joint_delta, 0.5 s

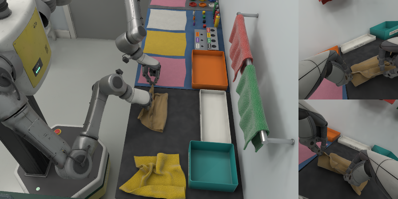R joints 32 21 -65 118 -2 -90 88, 527 29 46, 8 24 -97, 99 -10 6, 0, tips 18 44 133, 18 59 134, 7 49 68, -11 47 61. L joints 72 61 -89 121 -150 57 -76, 552 144 74, 7 -24 -97, -100 -2 -7, 0, tips 18 -45 133, 18 -58 135, 7 -49 68, -11 -47 60. Torso joints 702. Base. Camera 608 -766 1036, -5 64 -77, 100 7 0

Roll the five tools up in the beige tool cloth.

R511515517524522493479500t500506498i501494498m500500500r500500500 L501499501502501502500500t501485494i503518493m500500500r500501501 B500500500
